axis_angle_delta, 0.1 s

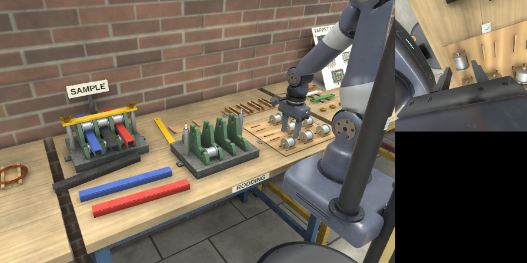R 301 4 69, 0 0 -100, 100 0 0, 50. Base. Camera -373 806 633, 75 -44 -50, -51 -86 0

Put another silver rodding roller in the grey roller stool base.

position: -0.1 0.0 -0.5
base: 0.0 0.0 0.0
